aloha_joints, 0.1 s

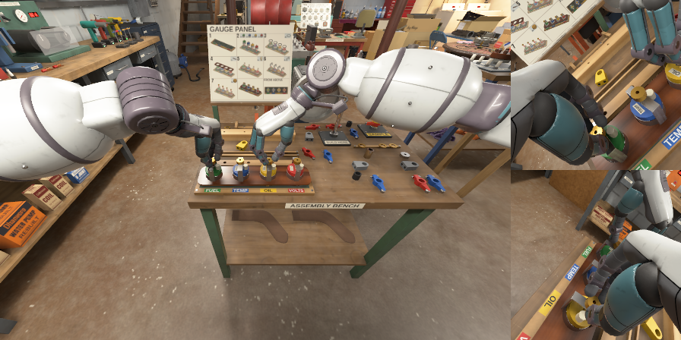R joints 124 44 -85 103 115 -64 -44, 689 -43 105, -1 4 -100, -12 99 4, 10, tips 20 43 153, 34 73 154, 9 73 154. L joints 116 55 -76 128 55 -77 57, 685 131 103, 5 2 -100, -96 27 -5, 11, tips 22 -42 153, 34 -73 154, 9 -75 154. Torso joints 276. Base. Head 0 43. Camera 261 0 451, 73 0 -68, 0 -100 0
[2.031, 0.963, -1.329, 2.231, 0.961, -1.340, 0.997, 0.10, 0.022, -0.042, 0.153, 0.034, -0.073, 0.154, 0.009, -0.075, 0.154, 2.171, 0.775, -1.486, 1.799, 2.015, -1.112, -0.763, 0.09, 0.020, 0.043, 0.153, 0.034, 0.073, 0.154, 0.009, 0.073, 0.154, 0.276, 0.000, 0.000, 0.000, 0.001, 0.750]

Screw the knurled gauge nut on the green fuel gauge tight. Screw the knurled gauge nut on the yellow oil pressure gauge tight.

[2.015, 1.024, -1.310, 2.172, 1.169, -1.107, 0.577, 0.00, 0.022, -0.052, 0.151, 0.033, -0.069, 0.153, 0.009, -0.070, 0.153, 2.226, 0.843, -1.561, 1.930, 1.810, -0.918, -0.337, 0.00, 0.023, 0.052, 0.151, 0.033, 0.069, 0.153, 0.009, 0.069, 0.153, 0.276, 0.000, 0.000, 0.000, 0.002, 0.751]
